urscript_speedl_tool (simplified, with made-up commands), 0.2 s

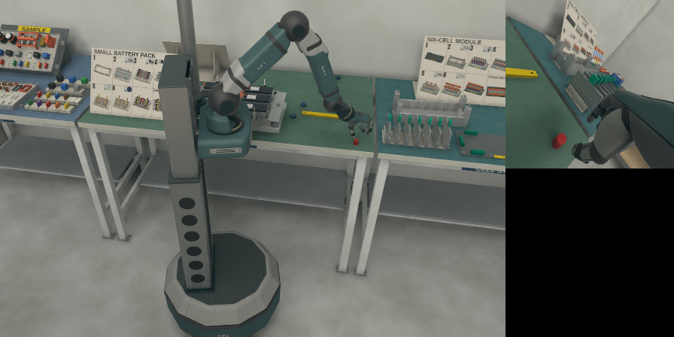R 437 1041 1515, 17 98 9, 97 -18 18, 28, tips 15 17 124, 15 76 125, 6 43 74. Base. Camera 1947, -1 63 78, 100 1 0

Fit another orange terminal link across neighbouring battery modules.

speedl(in_tool([0.239, 0.007, 0.017, 0.02, -0.08, -0.60]), a=5)
rq_move(182)
set_thumb([0.000, 0.000, 0.000])
set_index([0.000, 0.000, 0.000])
set_middle([0.000, 0.000, 0.000])
set_base([0.000, 0.000, 0.00])
